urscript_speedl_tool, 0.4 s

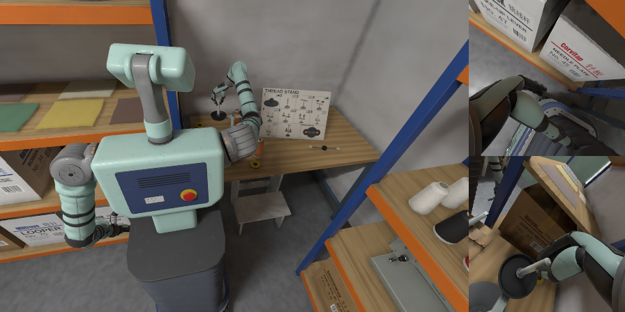R -50 635 1043, 0 100 0, -100 0 -9, 6, tips 12 29 104, 20 48 105, 5 47 105. L -471 1152 569, 87 43 25, 50 -81 -32, 81, tips 13 10 103, 18 -89 104, 3 -89 105. Base. Camera 1657, 4 70 71, 100 -6 0

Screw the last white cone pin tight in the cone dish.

speedl(in_tool([0.001, -0.002, 0.000, 0.01, 0.00, 2.05]), a=5) # right
rq_move(255) # right
set_thumb([0.002, 0.007, -0.001]) # right
set_index([-0.001, -0.003, -0.002]) # right
set_middle([-0.002, -0.003, -0.003]) # right
speedl(in_tool([0.000, 0.001, 0.001, 0.00, 0.00, 0.00]), a=5) # left
rq_move(0) # left
set_thumb([0.000, 0.000, 0.000]) # left
set_index([0.000, 0.000, 0.000]) # left
set_middle([0.000, 0.000, 0.000]) # left
set_base([0.000, 0.000, 0.000])
